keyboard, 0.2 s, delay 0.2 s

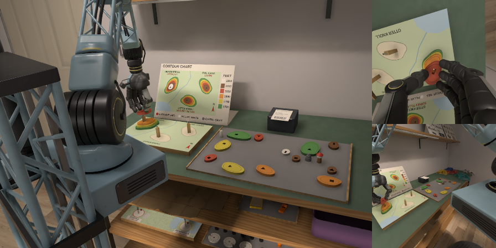R -260 530 1391, 1 100 1, -71 0 70, 23, tips 0 -25 177, 30 20 178, 0 22 179, -30 17 179. Base. Camera 661, -4 42 91, 100 9 0

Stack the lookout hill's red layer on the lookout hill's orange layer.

> f5 x15
